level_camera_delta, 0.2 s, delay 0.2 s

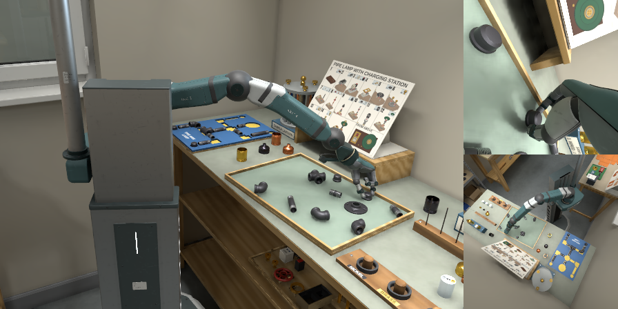R 488 714 1285, 22 88 -41, 88 0 47, 14, tips 15 26 124, 16 66 125, 6 44 69. Base. Camera 743, 1 41 91, 100 -3 0

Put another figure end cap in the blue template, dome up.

R499473503500500500486t501512497i501488497m500500496 B500500500
